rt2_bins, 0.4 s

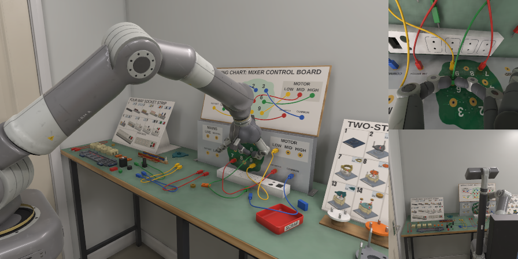R 834 -92 104, 52 14 -84, -15 99 8, 5, tips 0 -16 158, 30 126 155, 0 12 160, -30 125 157. Base. Camera 47 -651 416, 65 73 -22, 75 -66 -1

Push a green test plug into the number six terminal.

0 121 130 124 121 118 142 233 128 126 128 128 128 128 128 131 128 128 128 128 128 128 128
